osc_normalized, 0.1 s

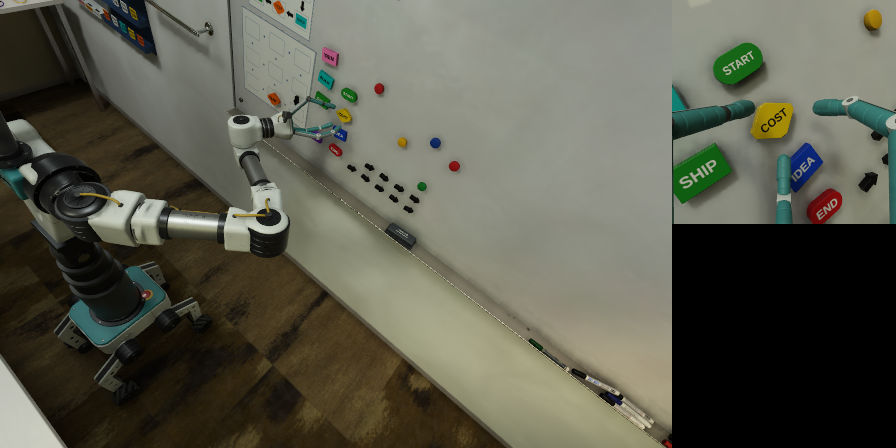R 747 -360 1153, 86 -50 3, -24 -46 -86, 64, tips 0 -38 199, 33 19 199, -33 19 200. Base. Camera -44 -821 1819, 56 24 -79, 60 -78 19

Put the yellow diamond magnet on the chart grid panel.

[0.000, 0.000, 0.000, 0.000, 0.000, 0.000, 0.27, 0.000, 0.000, 0.000, 0.000, 0.000, 0.000, 0.000, 0.000, 0.000, 0.000, 0.000, 0.000]
